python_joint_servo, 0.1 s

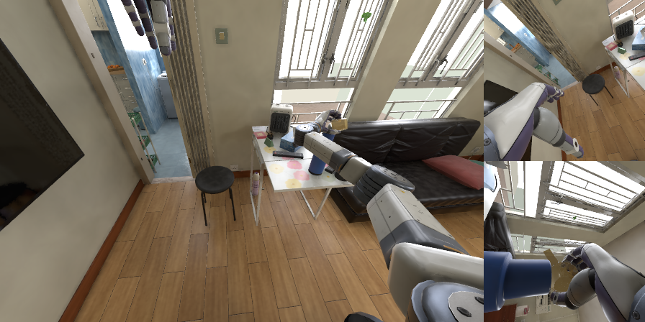R joints 67 46 -62 56 -25 -77 32, 674 -660 1029, -22 -95 -23, 83 -31 47, 50, tips 15 11 125, 21 77 126, 4 77 125, -13 71 121, -28 72 109. L joints 144 12 -92 72 106 -96 60, 485 -6 1349, 0 0 -100, -100 0 0, 96, tips 15 12 123, 21 -106 124, 4 -106 125, -13 -107 122, -28 -104 102. Torso joints 632. Camera 133 -26 1357, 76 -24 -61, -30 -95 0
right.servo_j([1.170, 0.805, -1.081, 0.973, -0.435, -1.340, 0.563])
right.gripper.move(0.050)
right.move_thumb(0.015, 0.011, 0.125)
right.move_index(0.021, 0.077, 0.126)
right.move_middle(0.004, 0.077, 0.125)
right.move_ring(-0.013, 0.071, 0.121)
right.move_little(-0.028, 0.072, 0.109)
left.servo_j([2.521, 0.206, -1.613, 1.249, 1.848, -1.683, 1.052])
left.gripper.move(0.096)
left.move_thumb(0.015, 0.012, 0.123)
left.move_index(0.021, -0.106, 0.124)
left.move_middle(0.004, -0.106, 0.125)
left.move_ring(-0.013, -0.107, 0.122)
left.move_little(-0.028, -0.104, 0.102)
torso.move(0.632)

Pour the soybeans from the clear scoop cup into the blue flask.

right.servo_j([1.169, 0.803, -1.088, 0.969, -0.443, -1.340, 0.555])
right.gripper.move(0.036)
right.move_thumb(0.015, 0.025, 0.124)
right.move_index(0.021, 0.069, 0.125)
right.move_middle(0.004, 0.072, 0.124)
right.move_ring(-0.012, 0.071, 0.122)
right.move_little(-0.027, 0.073, 0.109)
